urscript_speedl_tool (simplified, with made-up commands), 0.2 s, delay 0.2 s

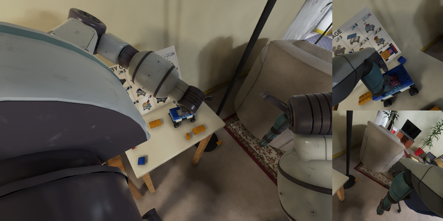R 382 458 246, 0 100 0, 85 0 52, 119, tips 21 -14 152, 30 130 154, 6 130 155. L 75 640 494, 1 100 5, 35 5 -93, 3, tips 24 -41 132, 27 -75 136, 9 -55 78. Base. Head 58 53. Camera 1457, 0 80 60, 100 0 0

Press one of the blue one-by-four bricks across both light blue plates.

right: speedl(in_tool([0.000, 0.000, 0.000, 0.00, 0.00, 0.00]), a=5)
right: rq_move(0)
right: set_thumb([0.000, 0.000, 0.000])
right: set_index([0.000, 0.000, 0.000])
right: set_middle([0.000, 0.000, 0.000])
left: speedl(in_tool([0.000, 0.000, 0.000, 0.00, 0.00, 0.00]), a=5)
left: rq_move(231)
left: set_thumb([0.000, 0.009, -0.001])
left: set_index([0.000, 0.000, 0.000])
left: set_middle([0.000, 0.000, 0.000])
set_base([0.000, 0.000, 0.00])
set_head([0.00, 0.00])
